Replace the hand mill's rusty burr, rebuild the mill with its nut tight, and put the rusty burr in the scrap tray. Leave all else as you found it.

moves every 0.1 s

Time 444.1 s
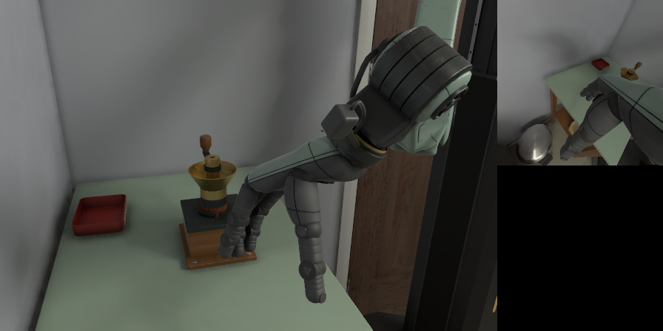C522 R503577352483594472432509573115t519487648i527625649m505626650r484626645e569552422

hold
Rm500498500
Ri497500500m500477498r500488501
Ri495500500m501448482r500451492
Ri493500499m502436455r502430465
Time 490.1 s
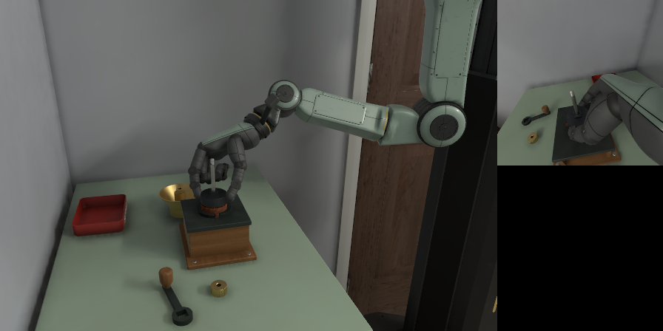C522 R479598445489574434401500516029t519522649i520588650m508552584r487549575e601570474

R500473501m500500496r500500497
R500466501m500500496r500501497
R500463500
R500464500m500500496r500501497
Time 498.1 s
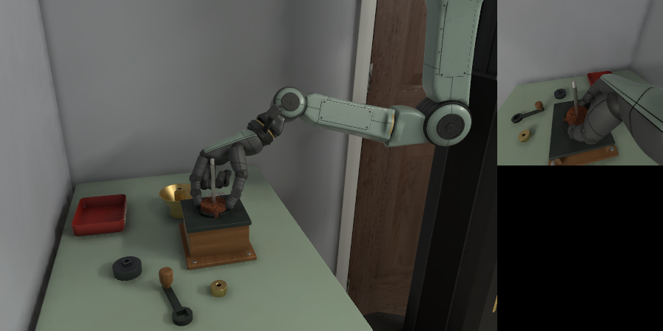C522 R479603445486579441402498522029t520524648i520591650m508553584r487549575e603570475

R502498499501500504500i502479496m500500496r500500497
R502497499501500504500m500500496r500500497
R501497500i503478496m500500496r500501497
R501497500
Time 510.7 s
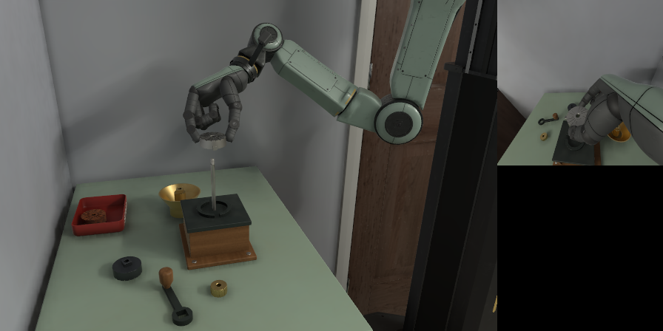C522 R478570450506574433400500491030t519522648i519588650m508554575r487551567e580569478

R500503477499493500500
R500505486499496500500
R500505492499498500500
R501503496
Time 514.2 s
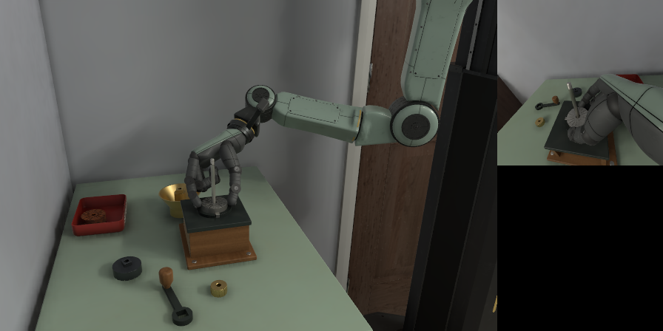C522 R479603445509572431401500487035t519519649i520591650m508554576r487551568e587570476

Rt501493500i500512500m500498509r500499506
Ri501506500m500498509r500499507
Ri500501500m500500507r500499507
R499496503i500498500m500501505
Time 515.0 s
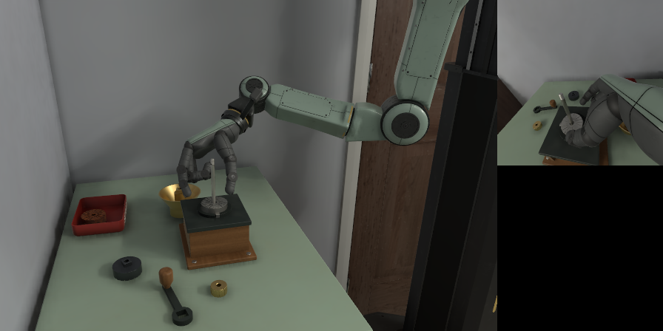C522 R474597449510572431401500485045t520512649i520600650m508553589r487548579e581570478

R457490498499497499500
R454502486499496500500
R456511478499497500500
R460517473500498500500
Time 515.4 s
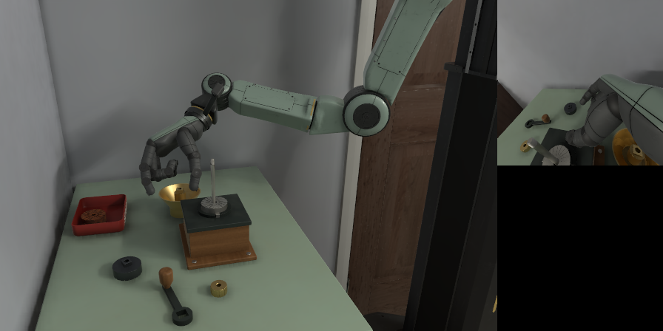C522 R455596445515570431402501480045t520512649i520600650m508553589r487548579e560565480

R463521471500497501500
R468524471499498501500
R474525472499499501500
R480524475500499501500
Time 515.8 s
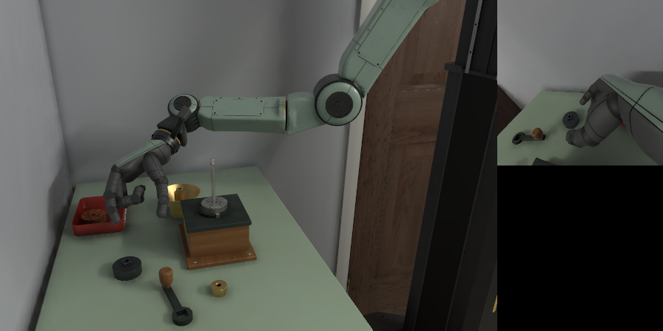C522 R441606432519569430403501475045t520512649i520600650m508553589r487548579e544558478

R486521480500499501500
R493517485500499501500
R498513490
R500508494
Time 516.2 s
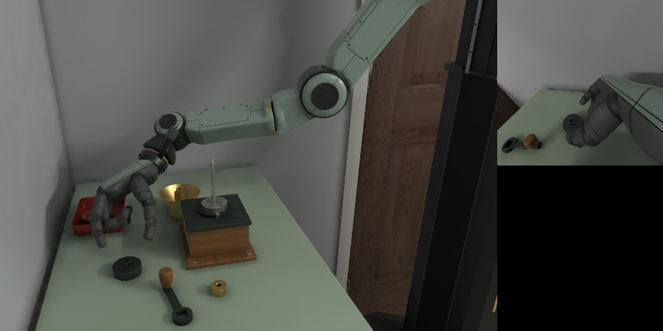C522 R437614425520569430404500473045t520512649i520600650m508553589r487548579e536553476

R500504498
R500502500500500500500
R500501500
hold
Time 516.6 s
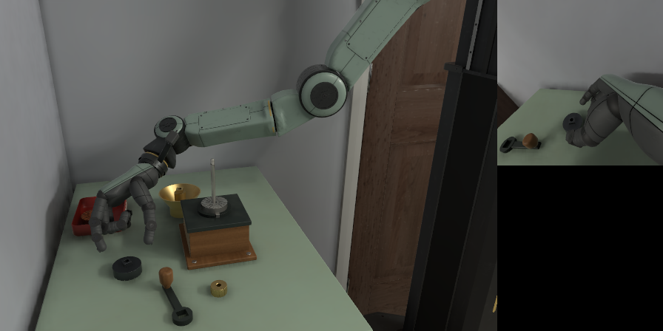C522 R437615425520569430404500473045t520512649i520600650m508553589r487548579e536553475

hold
R501503498
R501507495
R502512491
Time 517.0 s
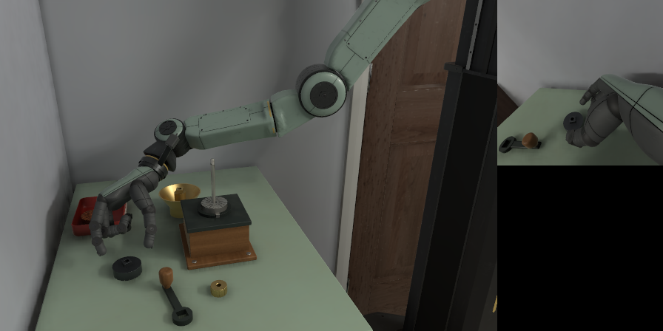C522 R437617423520569430404500473045t520512649i520600650m508553589r487548579e535553475

R502516489
R503516490
R502512493t500502500i500498500
R501508496t500505500i500495500
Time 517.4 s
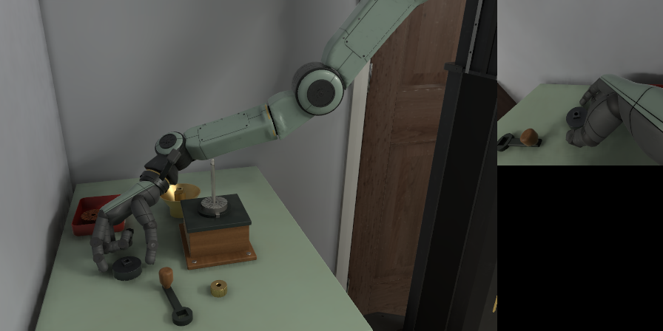C522 R438623419520569430404500473043t520513649i520599650m508553589r487548579e533551473

R500504498t500505500i500495500
Rt500505500i500495500
R501500499t500504500i500495500
Rt500504500i500495500
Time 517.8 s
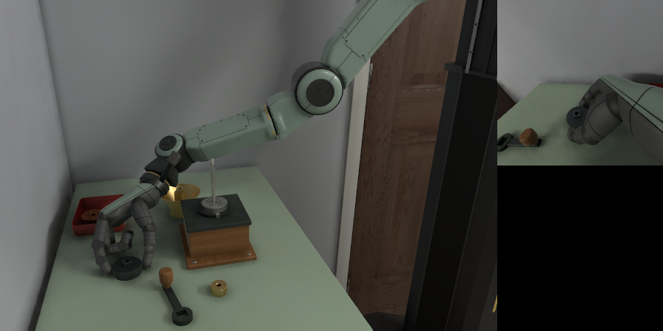C522 R438624419520569430404500473034t520519649i520592650m508553589r487548579e533551473

Rt500504500i500495500
Rt500504500i500495500
Rt500499500i500499500
Rt500505499i500495499m500500499
Rt500511498i501489498m500499496r500500497
Rt501515497i502485497r500500496
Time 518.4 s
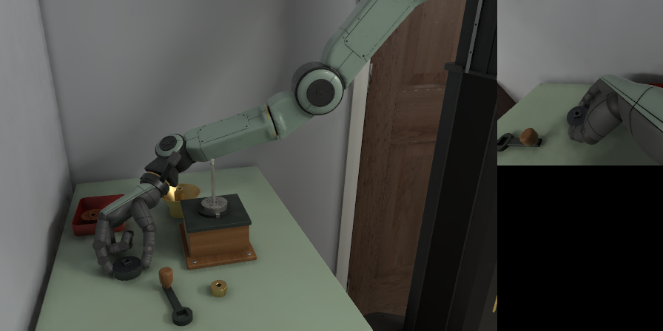C522 R438624419520569430404500473029t519522648i519589650m508552587r487548578e533551473

Rt501514498m500500496
R500499500t501515498i502484498m500500496r500500497
R501492501500502500500m500500496r500500497
R503484502500503500500m500500496r500500497
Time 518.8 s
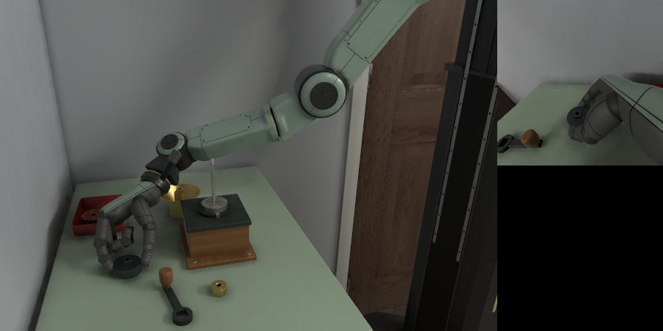C522 R438622419518569430403500475029t519522648i519588650m508552582r487548573e535553473

R506477504500504500500i502485497m500500496r500501497
R508472506500504500500m500500496r500501497
R510470506500505500500
R512469507499505500500m500501498r500501497
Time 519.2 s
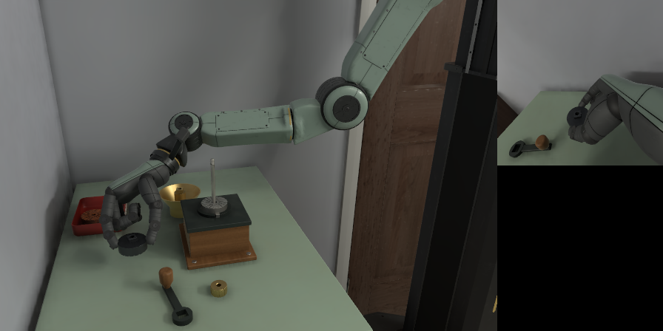C522 R442610421513570429402500482029t519522649i519588650m508552578r487549570e547560474

R515468508499505500500
R516466510500506500500
R519465512500507500500t502516497m500501499r500502499
R522463514499507500500
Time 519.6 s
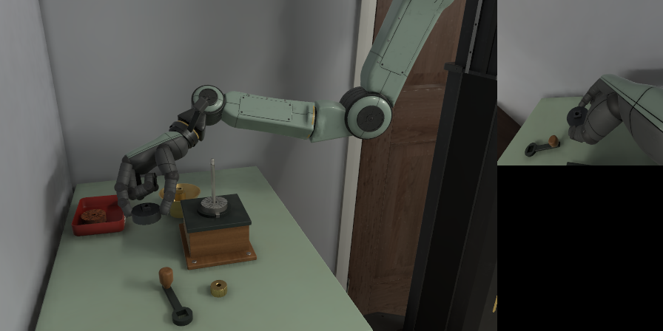C522 R450595426506570429400500492030t519522649i519588650m508554576r487551568e560565474

R526462516499507500500
R528461518499507500500
R531462519500508500500
R534464521500508500500
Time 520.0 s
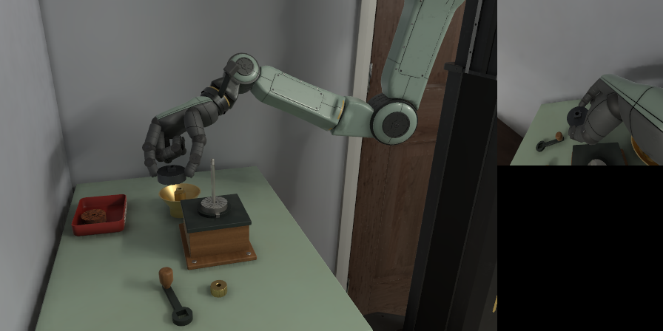C522 R462579434496570428400500505030t519522648i519588650m508554576r487552568e575569475

R535470521499507500500
R534478521499507500500
R529488518500505499500
R522498513500503499500
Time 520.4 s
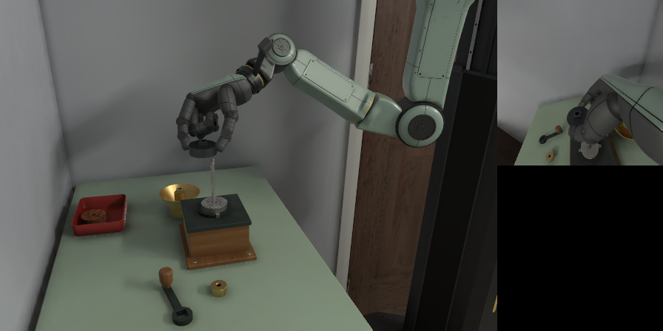C522 R476571442489569429401500515030t519522648i519588650m508554576r487552568e589570475

R513504509500502500500
R507505505500501500500
R504503503500501500500
R502501502
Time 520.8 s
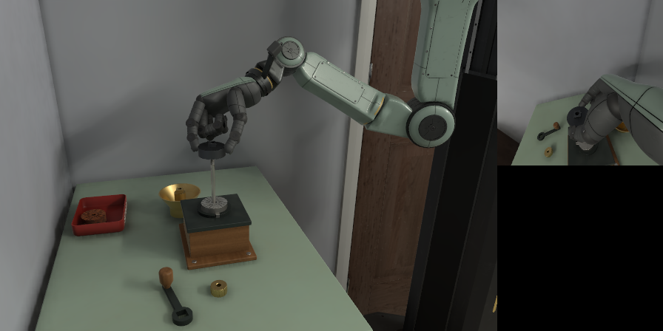C522 R479573444487569429402500518030t519522648i519588650m508554576r487552568e595570475

hold
hold
R500500500
R500501500499499499500
R499502500499497499500
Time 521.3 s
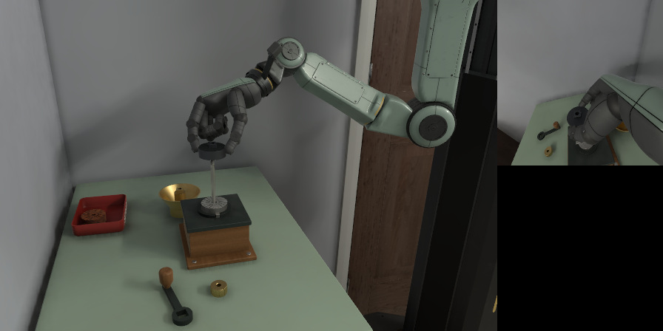C522 R479573444488569429401501517030t519522648i519588650m508554576r487552568e595570475

R499505500t503516498
R499508500500498500500
R500513500500498500500
R500518500
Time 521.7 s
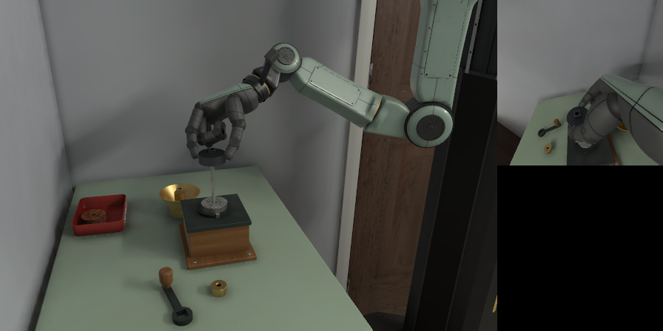C522 R479577444491569428401501513030t520522649i519588650m508554576r487552568e595570475

R501526500
R501531500
R500532500
R500528500
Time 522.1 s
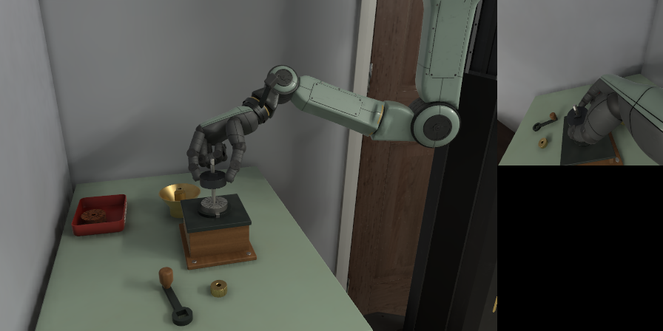C522 R479590444491569428401501513030t520522649i519588650m508554576r487552568e598570474

R501521500
R501514500
R500510500
R500507500
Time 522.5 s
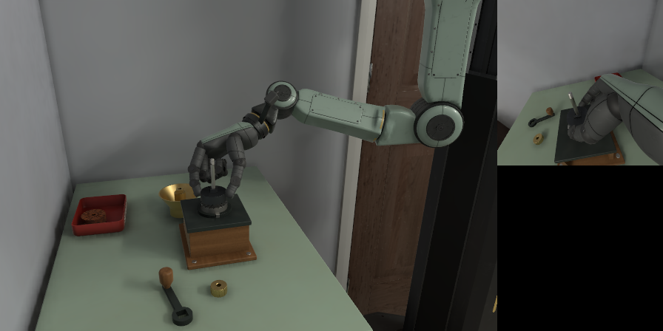C522 R479598444491569428401501513030t520522649i519588650m508554576r487552568e599570474

R500504500
R500503500
hold
hold
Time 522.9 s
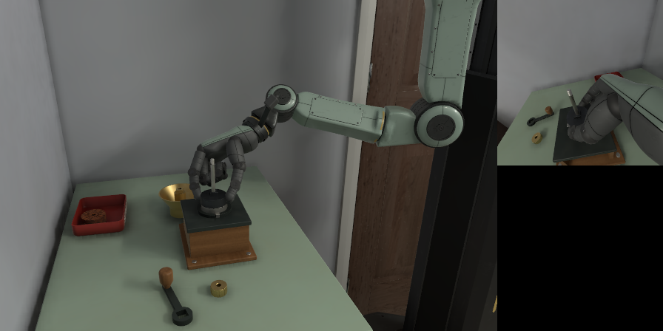C522 R479599444491569428401501513030t520522649i519588650m508554576r487552568e599570474

R500501500499500500500t501512498i502489498
Rt500504500i500496500
Rt500499500i500501500
hold
Ri500501500
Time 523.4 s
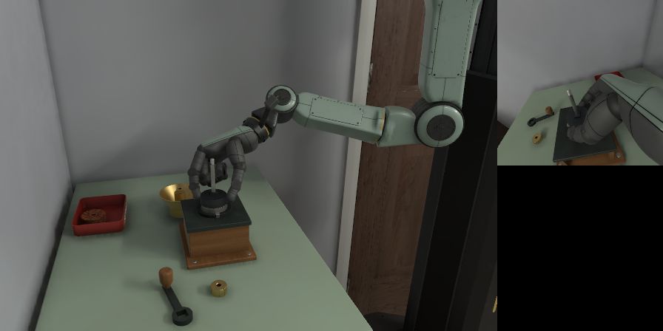C522 R479599444491568427401501513033t520520649i519590650m508554576r487552568e599570474

Rt500499500
Rt500497500i500503500
Rt500493500i500507500m500499504r500499503
Rt500492500i500510500m500499508r500499506
Rt500495500i500507500m500498509r500499506
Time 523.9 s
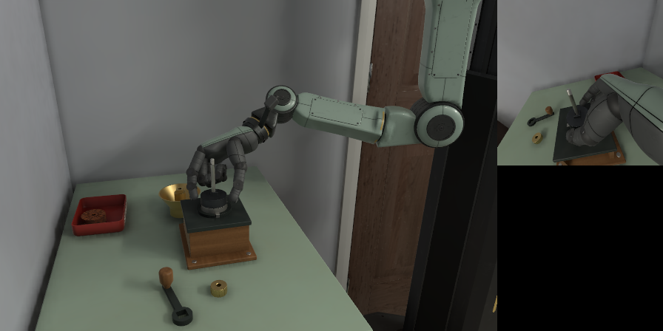C522 R479599444491568427401501513043t520513649i519598650m508553582r487551572e599570474

Rm500500507r500499506
Rm500500505r500498505
R501498502500502500500m500501504r500498505
R501494506500506499500
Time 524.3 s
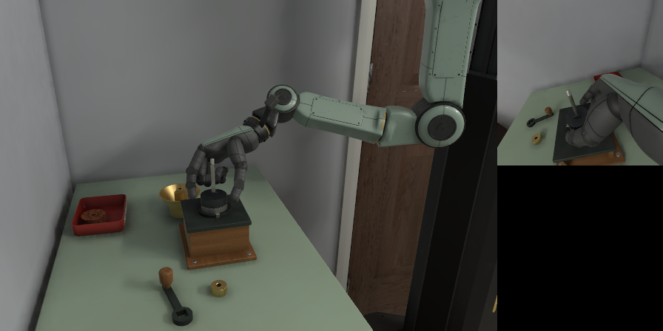C522 R479599445489568428401501516045t520512649i519600650m508553589r487549578e600570474

R501490512501510499500t499504500i500497500
R500488518502515499500t499507500i500493500r500500501
R498488522502518498500t500510500i500490500
R495490524503518498500t500511500i500489500
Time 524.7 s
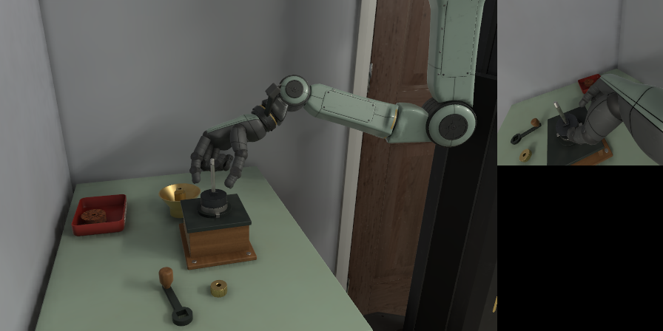C522 R478594454475570434408503538033t519520649i519592650m508553589r487548580e605569474

R492494524503518498500t500501500i500498500
R489498524503519499500t500506499i501493499m500500498r500500498
R488501524503519499500t500501500i500497500m499500500r499500500
R487503522502519498500t500504500i500496500r500500501
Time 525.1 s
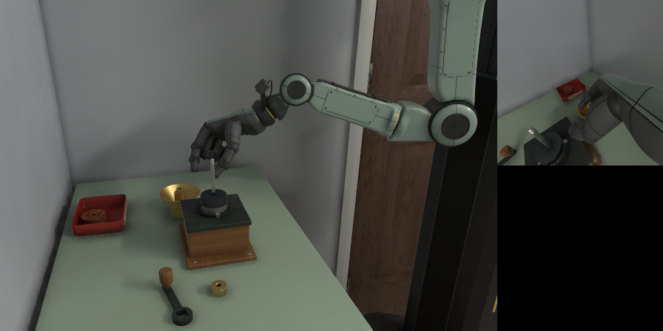C522 R473593465460573446422503562025t519525649i520586650m508553588r486548579e606569474

R485506521502519498500t500502500i500498500m500500501r500500501
R484509519503519498500t501509498i501491498m500500498r500500498
R484513517503519498500t500501500i500499500m500500501r500500499
R484515515503519498500r500500501
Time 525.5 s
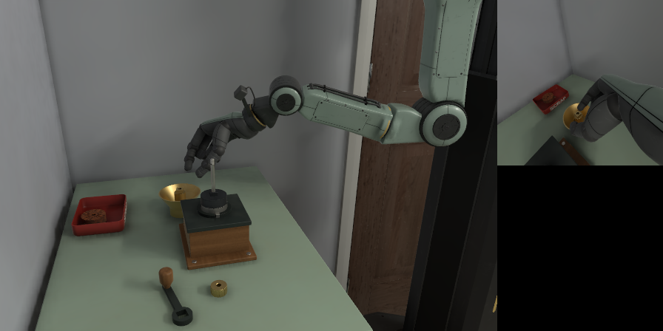C522 R465598474449576461442503582019t520530648i520582649m508552588r486548578e601570475

R485517512503518498500i499504501
R487518508503517498500t500499500r500500501
R490516505503514499500
R494512502502510499500
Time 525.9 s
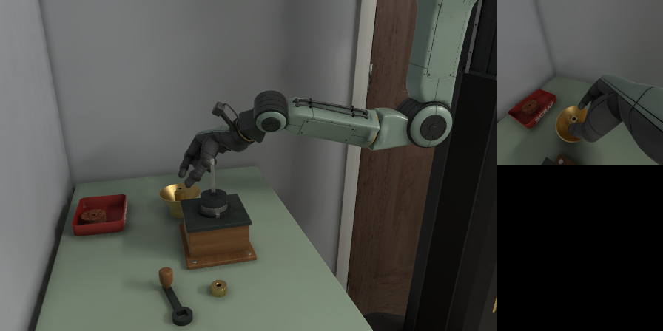C522 R460605478443579477463500593022t519528649i520585650m508552590r486548580e593570475

R497508500501506499500
R499504500500503500500
R499501500500501500500
hold
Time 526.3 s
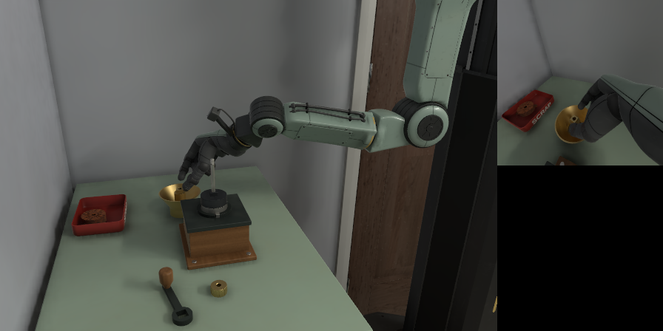C522 R459606478442579479467500594022t519528649i520585650m508552590r486548580e591570475

hold
hold
R499505500
R497510499
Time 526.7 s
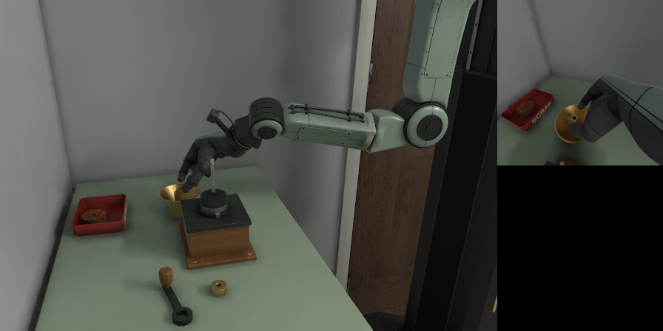C522 R459608478442579479467500594022t519528649i520585650m508552590r486548580e590570475

R495515498
R494517498t500502500i500498500
R496513499t500505500i500495500
R498507499
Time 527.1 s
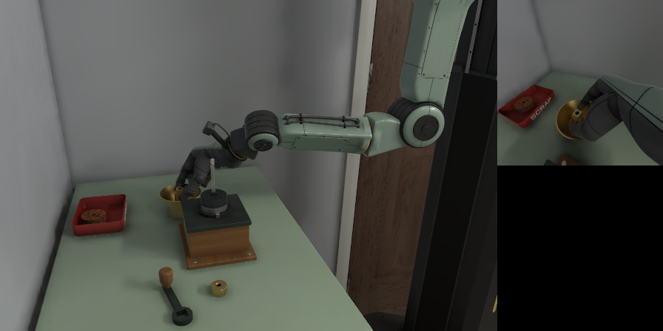C522 R457614477442579479467500594018t519531649i520582650m508552590r486548580e588570474

Rt500504500i501494500
R500501500t500504500i501494500
Ri501495500
Rt500504500i500495500
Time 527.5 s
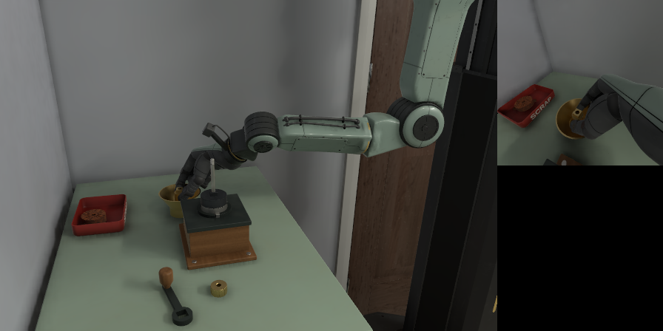C522 R457615477442579479467500594011t520535649i521576651m508553590r486548580e588570474

Rt500499500i500498500
Rt500504499i500494498m500500499r500500499
Rt501509498i502490497m500499496r500500496
Rt501511497i502489497
Rt501511497m500500496r500500496
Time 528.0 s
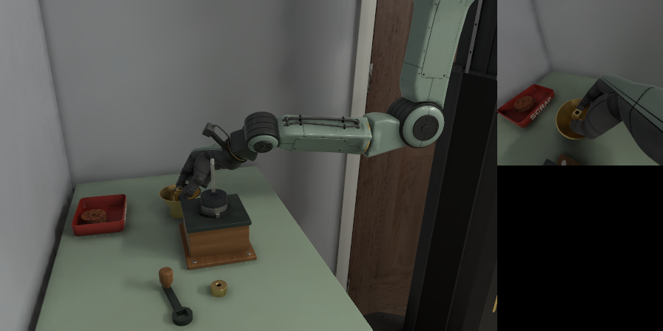C522 R457615477442579479467500594009t520535648i521574650m508552587r486548577e588570474

Rt501512497i501489497m500500496r500500497
R500498500m500500496r500500497
R500493499m500500496r500501497
R501485497m500500496r500501497
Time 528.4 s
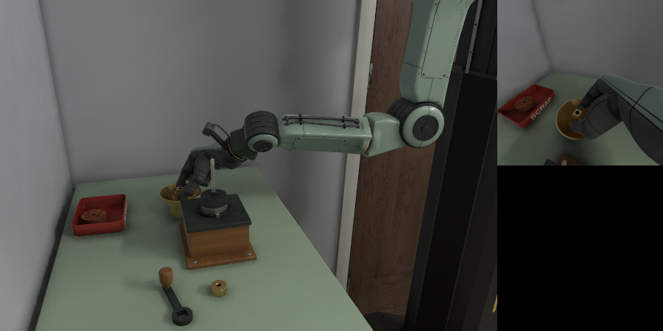C522 R457614477442579479467500594009t519536648i521574650m508552582r486549573e588570474

R504471494500499500500
R508460491500498500500m500500496r500501497
R511455487500497500500
R512455483500497500500
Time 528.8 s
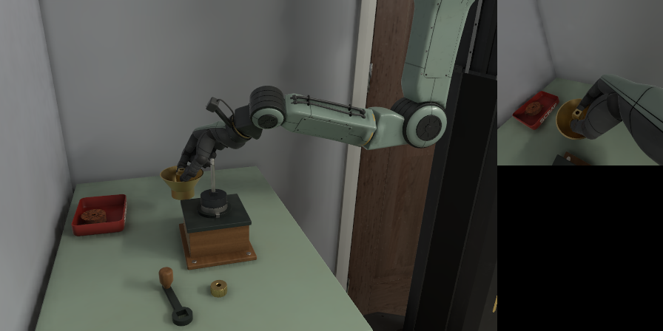C522 R460598473443579478464500593009t519536648i521575650m508552577r486550569e590570475

R513455481500497500500m500502498r500501498
R514456480500497500500
R516457478
R517459476500498500500
